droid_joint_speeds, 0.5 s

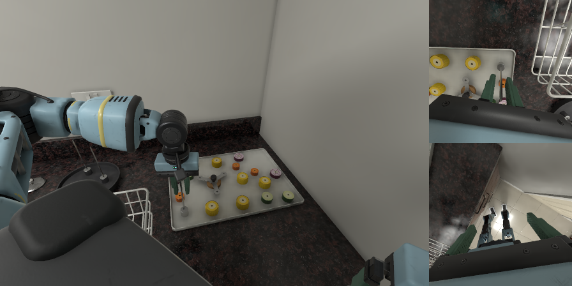R joints 162 15 -138 134 135 -43 72, 274 -111 228, 6 0 -100, 0 -100 0, 110. L joints 121 72 -123 123 92 -78 85, 344 356 121, 0 -1 -100, -60 80 -1, 22. Torso joints 522. Base. Head 35 34. Camera 77 51 554, 68 47 -56, 57 -82 0

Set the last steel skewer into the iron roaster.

[0.00, 0.00, 0.00, 0.00, 0.00, 0.00, 0.00, 0.00, -0.07, 0.01, 0.04, 0.00, -0.03, 0.01, 0.00, 0.80, 0.000, 0.000, 0.000, 0.000, 0.00, 0.00]
